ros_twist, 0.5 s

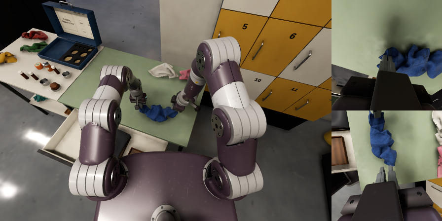R 451 -49 305, 27 27 -93, 94 -27 19, 11. L 528 165 186, 1 -1 -100, -11 -99 1, 3. Base. Head 0 60. Camera 10 0 1029, 50 0 -87, 0 -100 0

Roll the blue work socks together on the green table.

right_twist: {linear: {x: 0.000, y: 0.000, z: 0.000}, angular: {x: 0.00, y: 0.00, z: 0.00}}
right_gripper: {position: 0.011}
left_twist: {linear: {x: 0.014, y: 0.047, z: 0.160}, angular: {x: 0.03, y: -0.12, z: -0.07}}
left_gripper: {position: 0.003}
cmd_vel: {linear: {x: 0.000, y: 0.000}, angular: {z: 0.000}}
head: {pan: 0.00, tilt: 0.00}
